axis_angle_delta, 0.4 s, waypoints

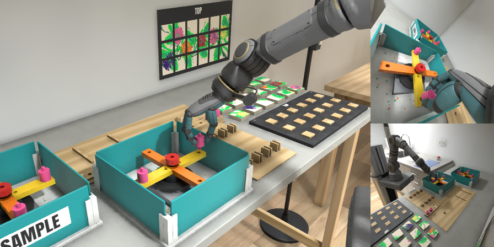R 515 -11 95, 1 2 -100, 91 42 2, 15, tips 13 24 104, 20 51 105, 5 52 106. Base. Camera 236 645 478, 39 -81 -43, -90 -43 0

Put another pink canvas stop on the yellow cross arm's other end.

position: 0.2 0.1 -0.5; rotation: -1.00 -0.08 0.00 2.7; gripper: 0.0; thumb: 0.0 1.4 -0.4; index: -0.1 -0.5 -0.2; middle: 0.0 -0.8 -0.3
base: 0.0 0.0 0.0
